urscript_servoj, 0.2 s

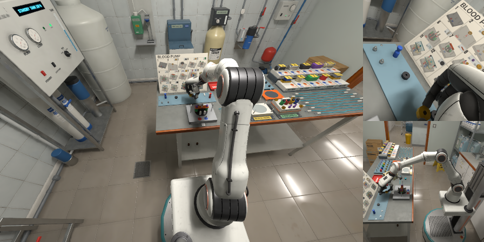R joints 10 32 86 28 44 -78, 762 -14 61, 2 0 -100, 86 50 1, 11, tips 24 44 154, 25 88 156, 9 64 89, -14 60 79, -31 59 72. Torso joints 460. Base. Camera 18 147 671, 63 -7 -77, -11 -99 0
servoj([0.1659, 0.5530, 1.5077, 0.4862, 0.7613, -1.3573])
rq_move(235)
set_thumb([0.024, 0.044, 0.154])
set_index([0.025, 0.088, 0.156])
set_middle([0.009, 0.064, 0.089])
set_ring([-0.014, 0.060, 0.079])
set_little([-0.031, 0.059, 0.072])
set_torso([0.460])
set_base([0.000, 0.000, 0.0000])

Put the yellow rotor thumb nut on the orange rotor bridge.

servoj([0.1821, 0.4002, 1.6976, 0.4760, 0.6583, -1.2100])
rq_move(255)
set_thumb([0.026, 0.057, 0.148])
set_index([0.027, 0.075, 0.150])
set_base([0.000, 0.000, 0.0003])
